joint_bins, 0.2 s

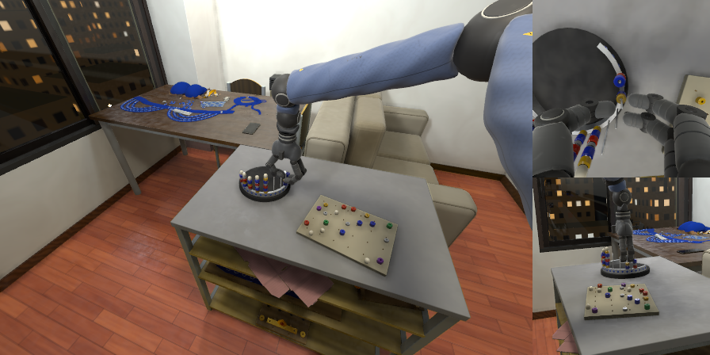R joints 111 14 -119 88 -66 19 -83, 839 -4 74, 2 0 -100, -40 -91 0, 14, tips 0 -20 158, 15 19 161, -15 13 158. Torso joints 554. Base. Camera 144 5 622, 78 7 -62, 9 -100 0

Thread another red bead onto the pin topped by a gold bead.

137 130 129 133 125 135 128 30 128 128 128 128 128 128 128 129 128 128 128 128 128
